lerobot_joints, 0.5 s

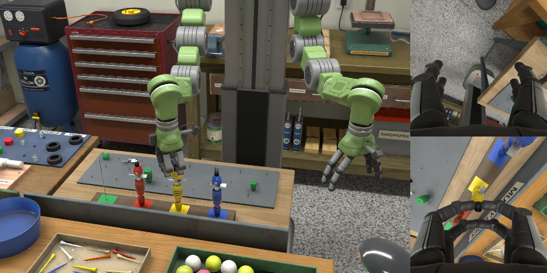R joints -6 36 12 65 120 148 90, 625 -137 168, 1 0 -100, 81 59 1, 6, tips 19 -11 131, 18 11 132, -18 5 129, -18 -5 129. L joints 20 5 63 40 127 138 -130, 538 367 162, 0 0 -100, 53 -85 0, 126, tips 18 74 147, 18 -74 147, -18 -74 147, -18 74 147. Torso joints 825. Base. Camera 1589 222 871, -84 -22 -50, -24 97 -2
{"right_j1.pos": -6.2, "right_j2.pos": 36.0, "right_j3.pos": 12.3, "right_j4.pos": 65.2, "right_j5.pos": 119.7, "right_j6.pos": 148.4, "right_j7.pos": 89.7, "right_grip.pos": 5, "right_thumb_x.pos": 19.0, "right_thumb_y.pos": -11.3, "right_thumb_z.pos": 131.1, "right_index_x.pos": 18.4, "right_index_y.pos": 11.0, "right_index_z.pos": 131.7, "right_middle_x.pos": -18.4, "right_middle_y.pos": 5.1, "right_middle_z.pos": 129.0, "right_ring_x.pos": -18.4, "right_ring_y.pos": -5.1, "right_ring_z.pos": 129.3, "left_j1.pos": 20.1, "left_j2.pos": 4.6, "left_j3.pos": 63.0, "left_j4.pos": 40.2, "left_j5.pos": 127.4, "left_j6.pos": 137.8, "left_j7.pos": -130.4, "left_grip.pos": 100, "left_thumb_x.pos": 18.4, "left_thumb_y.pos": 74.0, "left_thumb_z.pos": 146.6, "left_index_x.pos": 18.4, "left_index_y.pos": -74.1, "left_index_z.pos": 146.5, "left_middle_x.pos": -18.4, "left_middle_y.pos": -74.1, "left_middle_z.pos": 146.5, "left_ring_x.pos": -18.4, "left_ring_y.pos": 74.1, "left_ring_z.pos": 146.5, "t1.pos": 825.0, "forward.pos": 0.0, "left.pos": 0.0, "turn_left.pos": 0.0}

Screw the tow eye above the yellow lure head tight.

{"right_j1.pos": -5.7, "right_j2.pos": 35.7, "right_j3.pos": 11.3, "right_j4.pos": 67.2, "right_j5.pos": 117.0, "right_j6.pos": 151.1, "right_j7.pos": 104.2, "right_grip.pos": 0, "right_thumb_x.pos": 18.0, "right_thumb_y.pos": 2.6, "right_thumb_z.pos": 120.1, "right_index_x.pos": 19.4, "right_index_y.pos": -12.0, "right_index_z.pos": 114.7, "right_middle_x.pos": -18.4, "right_middle_y.pos": -14.1, "right_middle_z.pos": 115.4, "right_ring_x.pos": -18.4, "right_ring_y.pos": 14.2, "right_ring_z.pos": 115.5, "left_j1.pos": 19.9, "left_j2.pos": 4.4, "left_j3.pos": 63.2, "left_j4.pos": 40.3, "left_j5.pos": 127.2, "left_j6.pos": 137.9, "left_j7.pos": -130.3, "left_grip.pos": 100, "left_thumb_x.pos": 18.4, "left_thumb_y.pos": 74.0, "left_thumb_z.pos": 146.6, "left_index_x.pos": 18.4, "left_index_y.pos": -74.1, "left_index_z.pos": 146.5, "left_middle_x.pos": -18.4, "left_middle_y.pos": -74.1, "left_middle_z.pos": 146.5, "left_ring_x.pos": -18.4, "left_ring_y.pos": 74.1, "left_ring_z.pos": 146.5, "t1.pos": 825.1, "forward.pos": 0.1, "left.pos": 0.0, "turn_left.pos": 0.0}
